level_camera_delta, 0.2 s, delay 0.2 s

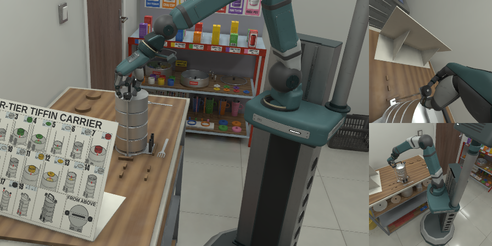R -150 472 1136, -7 99 12, -90 -1 -44, 18, tips 14 23 124, 16 69 125, 7 44 72. Base. Camera 1620, 3 45 90, 100 -6 0

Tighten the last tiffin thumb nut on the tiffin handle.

R503501497544440539493t501505500i500496500m499500502
